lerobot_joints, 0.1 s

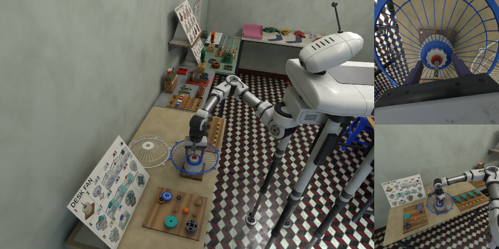R joints 55 103 -95 119 -81 81 149, 665 30 117, -1 -1 -100, 100 7 -1, 70. Torso joints 649. Base. Camera 732 970 1044, -1 -79 -61, -100 -2 5
{"j1.pos": 54.7, "j2.pos": 102.9, "j3.pos": -94.7, "j4.pos": 118.6, "j5.pos": -80.7, "j6.pos": 80.5, "j7.pos": 148.5, "grip.pos": 64, "t1.pos": 648.5, "forward.pos": 0.0, "left.pos": 0.0, "turn_left.pos": 0.0}

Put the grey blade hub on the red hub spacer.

{"j1.pos": 54.7, "j2.pos": 103.9, "j3.pos": -93.2, "j4.pos": 118.4, "j5.pos": -79.1, "j6.pos": 81.4, "j7.pos": 148.4, "grip.pos": 64, "t1.pos": 648.6, "forward.pos": 0.0, "left.pos": 0.0, "turn_left.pos": 0.0}
